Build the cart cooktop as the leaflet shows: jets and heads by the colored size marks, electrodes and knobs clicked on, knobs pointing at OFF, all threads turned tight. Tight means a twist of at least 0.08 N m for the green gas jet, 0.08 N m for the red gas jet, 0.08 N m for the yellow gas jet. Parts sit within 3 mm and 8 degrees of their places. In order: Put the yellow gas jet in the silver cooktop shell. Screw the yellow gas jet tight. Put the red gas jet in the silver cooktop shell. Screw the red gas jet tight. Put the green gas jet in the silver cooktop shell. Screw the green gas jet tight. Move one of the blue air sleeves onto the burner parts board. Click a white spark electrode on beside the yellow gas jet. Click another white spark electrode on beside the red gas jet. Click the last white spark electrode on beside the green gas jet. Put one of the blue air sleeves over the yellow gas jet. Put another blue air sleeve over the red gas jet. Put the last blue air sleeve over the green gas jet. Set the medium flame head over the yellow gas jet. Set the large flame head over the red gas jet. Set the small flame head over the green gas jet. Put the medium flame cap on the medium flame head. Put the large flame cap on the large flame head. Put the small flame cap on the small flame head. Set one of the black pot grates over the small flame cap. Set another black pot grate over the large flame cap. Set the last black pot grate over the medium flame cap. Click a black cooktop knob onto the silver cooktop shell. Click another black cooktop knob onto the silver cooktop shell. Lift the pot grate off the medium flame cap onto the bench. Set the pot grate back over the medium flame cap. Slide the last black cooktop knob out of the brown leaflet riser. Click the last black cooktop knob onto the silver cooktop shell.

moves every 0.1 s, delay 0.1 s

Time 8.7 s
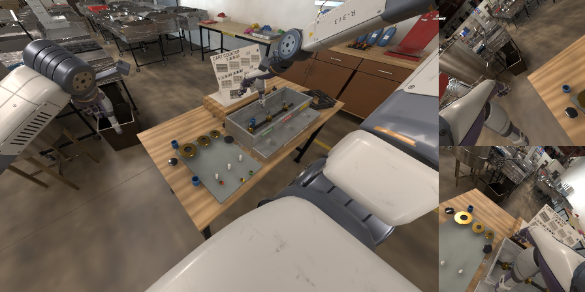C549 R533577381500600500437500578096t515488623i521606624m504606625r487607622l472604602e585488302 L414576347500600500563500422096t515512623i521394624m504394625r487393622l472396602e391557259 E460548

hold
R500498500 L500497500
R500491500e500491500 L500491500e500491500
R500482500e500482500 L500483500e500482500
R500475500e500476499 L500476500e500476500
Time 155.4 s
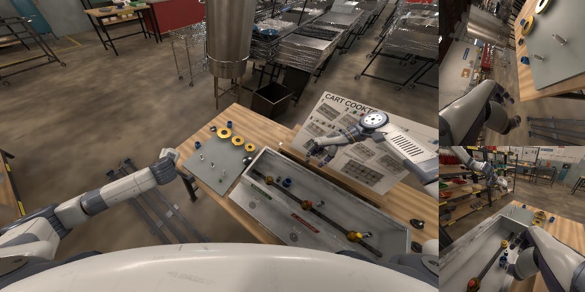C552 R598628328476587456412500547018t515524624i515570625m506543574r490540566l479539559e632578260 L441649341455588515479506402016t515475624i515431625m506456574r490460566l479461559e386606268 E500552

L477493496500481495500e495498497
L477492496501480495500e495497497
L476492495501480496500
L476493494500481495500
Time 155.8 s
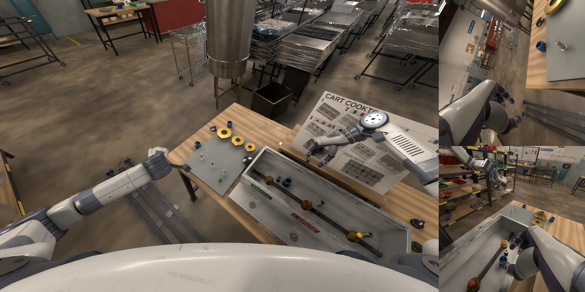C552 R598628328476587456412500547018t515524624i515570625m506543574r490540566l479539559e632578260 L432645339459591503508507401016t515475624i515431625m506456574r490460566l479461559e384605266 E500552

L476494493500481495500
L476493494501480495500
L476493494501480496500
L476493494500480496500
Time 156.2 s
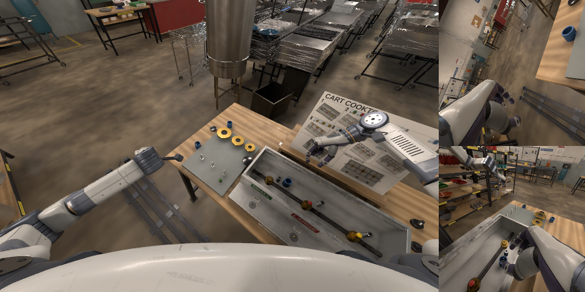C552 R598628328476587456412500547018t515524624i515570625m506543574r490540566l479539559e632578260 L422643336466594494535506407016t515475624i515431625m506456574r490460566l479461559e382605264 E500552

L476493494500480495500
L476493493500480495500
L476493493500481495500
L478493494501483496500
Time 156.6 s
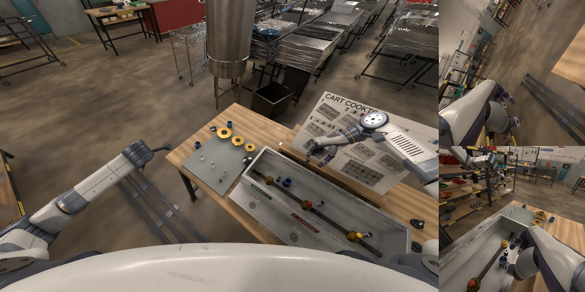C552 R598628328476587456412500547018t515524624i515570625m506543574r490540566l479539559e632578260 L412640333476596486561503421016t515475624i515431625m506456574r490460566l479461559e381604261 E500552

L482495495501486497500e495496497
L490497497500492498500
hold
hold
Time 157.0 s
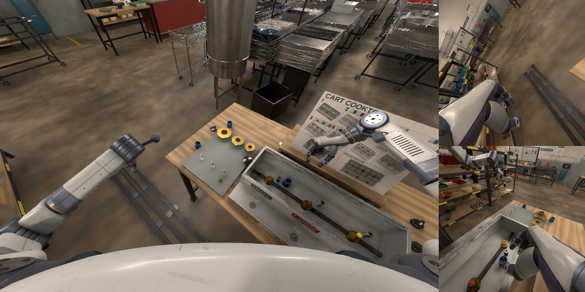C552 R598628328476587456412500547018t515524624i515570625m506543574r490540566l479539559e632578260 L405638331485597483575500434016t515475624i515431625m506456574r490460566l479461559e379603260 E500552

hold
B499499499
B496495493
L500500500 B489487483
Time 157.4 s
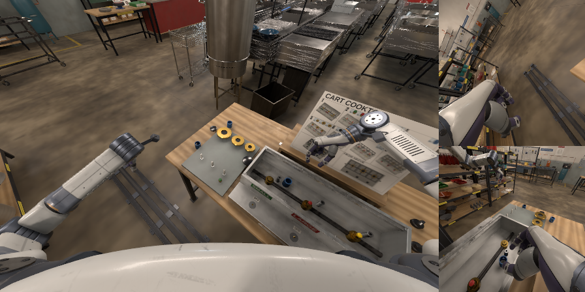C552 R598628328476587456412500547018t515524624i515570625m506543574r490540566l479539559e632578260 L405638331485597482575500434016t515475624i515431625m506456574r490460566l479461559e379603260 E500552

B481478471
B474469460
B470460451
B467453444
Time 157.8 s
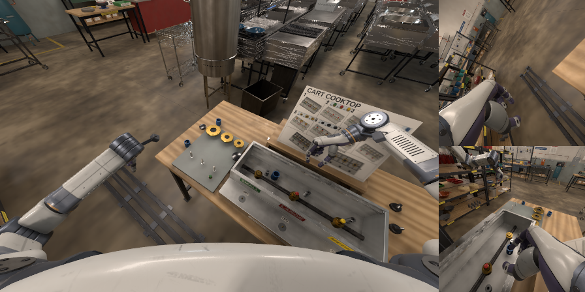C552 R598628328477587456412501547018t515524624i515570625m506543574r490540566l479539559e636578255 L406638331485597482575499434016t515475624i515431625m506456574r490460566l479461559e383603259 E500552

B465447439
B465443435
B467441434
B471440435
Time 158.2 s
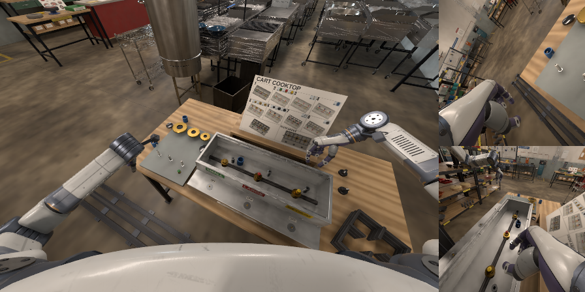C552 R598628328477587456412500548018t515524624i515570625m506543574r490540566l479539559e637578255 L406638331485597482575500434016t515475624i515431625m506456574r490460566l479461559e383603261 E500552

B477443440
L499501501500500500500 B481447445
B485455452
B490464462
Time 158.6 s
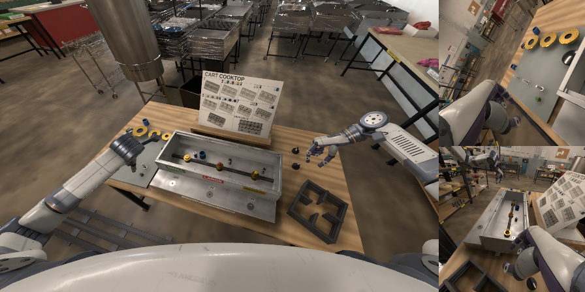C552 R598628328476587456412500548018t515524624i515570625m506543574r490540566l479539559e635578257 L405637331484597482575500434016t515475624i515431625m506456574r490460566l479461559e382603262 E500552

B494475473
L496502501 B497486485
hold
hold
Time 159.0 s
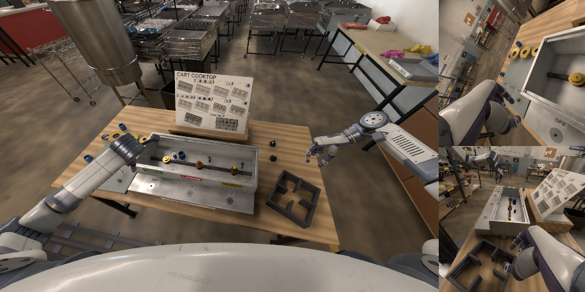C552 R597628328476587457412499548018t515524624i515570625m506543574r490540566l479539559e631578261 L405637331484597482575501434016t515475624i515431625m506456574r490460566l479461559e378603260 E500552

hold
hold
hold
hold
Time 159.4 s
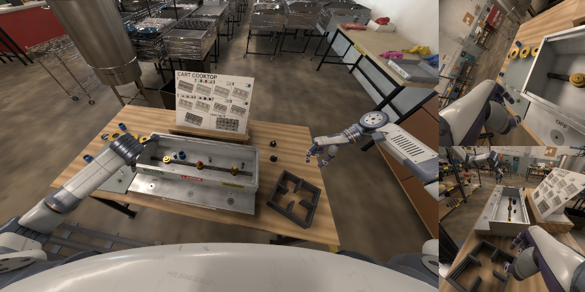C552 R598628328477587456412500547018t515524624i515570625m506543574r490540566l479539559e633578260 L406638331484597482575500434016t515475624i515431625m506456574r490460566l479461559e380603260 E500552

hold
hold
hold
hold
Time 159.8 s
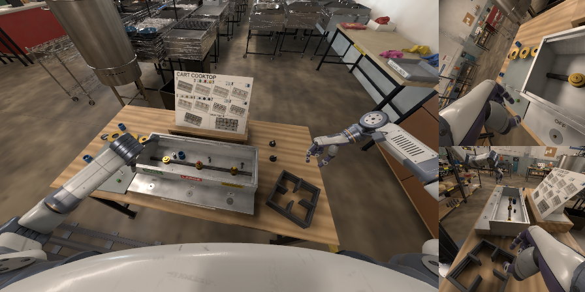C552 R598628328476587456412500547018t515524624i515570625m506543574r490540566l479539559e632578260 L405638331484597482575500434016t515475624i515431625m506456574r490460566l479461559e379603260 E500552

L497502500
L492506500501501499500
L484513500503503498500
L476519500504504496500
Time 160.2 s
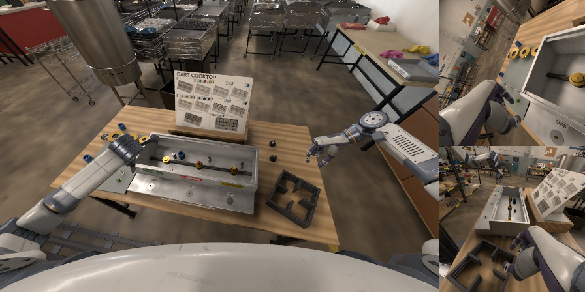C552 R598628328476587456412500547018t515524624i515570625m506543574r490540566l479539559e632578260 L404638331484597482575500434016t515475624i515431625m506456574r490460566l479461559e378602259 E500552

L468525499505505495500
L464527500506504495500
L470523500505498496500
L476519500505490497500
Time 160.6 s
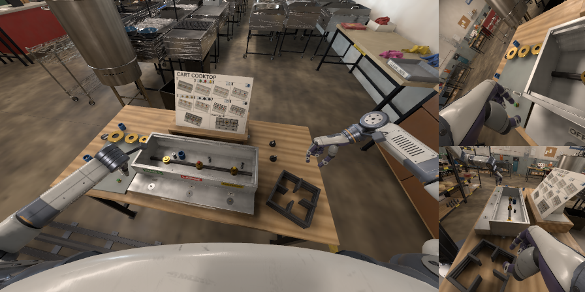C552 R598628328476587456412500548018t515524624i515570625m506543574r490540566l479539559e632578260 L392648332490599490571500429016t515475624i515431625m506456574r490460566l479461559e371596248 E500552

L481516501504485498500
L482515500504482499500
L482514500503481499500e507511502
L482514500503481498500
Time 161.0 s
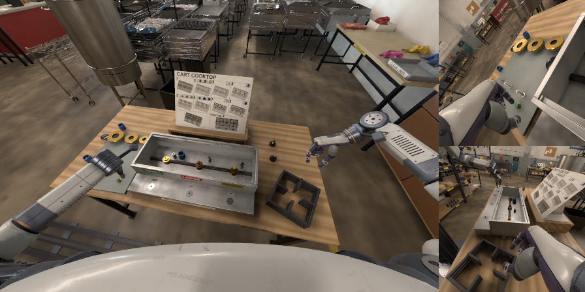C552 R598628328476587456412500547018t515524624i515570625m506543574r490540566l479539559e632578260 L383655332495600494583501444016t515475624i515431625m506456574r490460566l479461559e372598245 E500552

L481514501504481498500
L482514500503481499500
L485512500503483499500
L489509500502487499500
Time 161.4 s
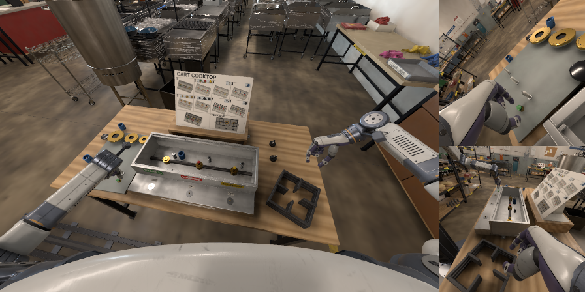C552 R598628328476587456412500547018t515524624i515570625m506543574r490540566l479539559e632578260 L376661333499600498595500468016t515475624i515431625m506456574r490460566l479461559e376603246 E500552

L493505500501493500500
hold
L500500500
hold
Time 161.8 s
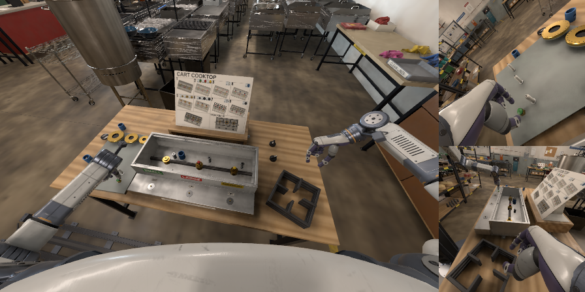C552 R598628328476587456412500547018t515524624i515570625m506543574r490540566l479539559e632578260 L373664333500600500598500480016t515475624i515431625m506456574r490460566l479461559e378605247 E500552

L500502500
L499509500500497500500
L498517499501495499500t500496500i500505500
L498521499501496499500
L498520500500498500500t500496500i500505500
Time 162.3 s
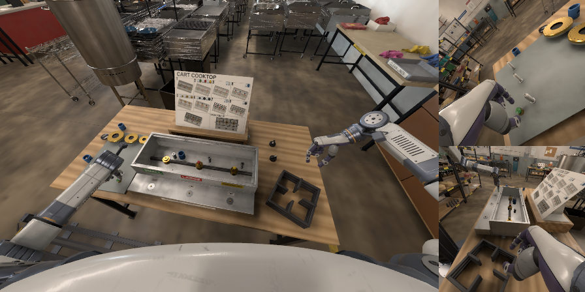C552 R598628328476587456412500547018t515524624i515570625m506543574r490540566l479539559e632578260 L373667333500600500599500483015t515474624i515432625m506456574r490460566l479461559e379607248 E500552

L500512500t500496500i500505500
Li500505500
L500500500t500497500i500505500
L500500500t500496500i501506500
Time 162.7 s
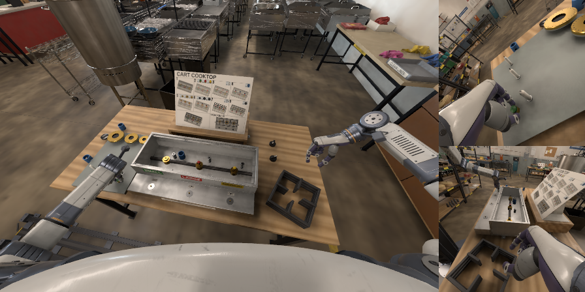C552 R598628328476587456412500547018t515524624i515570625m506543574r490540566l479539559e632578260 L372673333500600500599500485008t515470624i515438626m506456574r490460566l479461559e381609248 E500552

Lt500498500i500504499
Lt501492497i502509496m500500498r500500498l500500499
Lt502485495i503515494m500500497r500500497l500500497
Lt502483494i503516494
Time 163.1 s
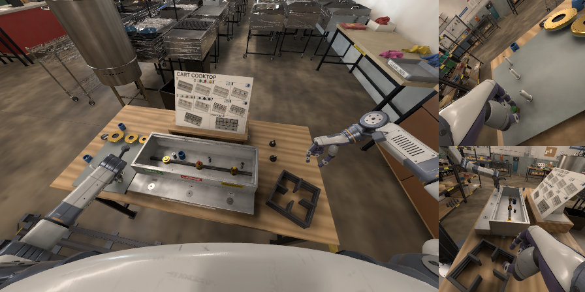C552 R598628328476587456412500547018t515524624i515570625m506543574r490540566l479539559e632578260 L372672333500600500599500485006t515469625i516441626m506456574r490460566l479461559e381609248 E500552

L500498500m500500497r500500497
L501490501m500500497r500500497l501499498
L504480502m500500497l501499498e494492501
L511470506500502500500m500500497r500500497l501499498
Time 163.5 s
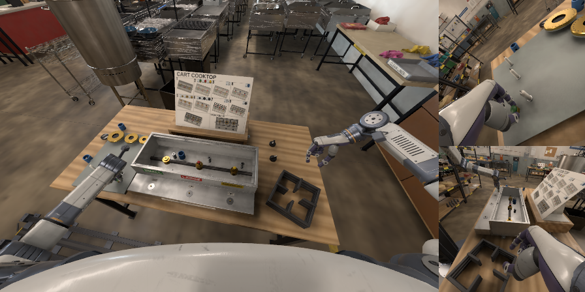C552 R598628328476587456412500547018t515524624i515570625m506543574r490540566l479539559e632578260 L372671333500600500599500485004t515467624i517442625m506456570r490460562l479460556e381609248 E500552

L518463510500504500500m500500497l500500498
L523457513500505500500m500500497r500499497l500500498
L525455514500505500500
L527455515500505500500m500500497r500499498l500499498
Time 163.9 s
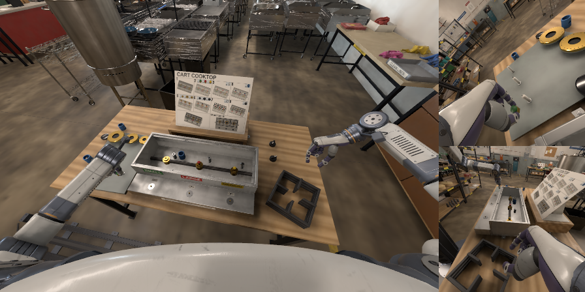C552 R598628328476587456412500547018t515524624i515570625m506543574r490540566l479539559e632578260 L379657336500600500598500480004t515467624i517442625m506456566r490460559l479460553e379606251 E500552

L528460516500506500500e503496524
L533471519500510500500t503484495m500499497r500499498
L537483521499515500500
L542493523499518500500
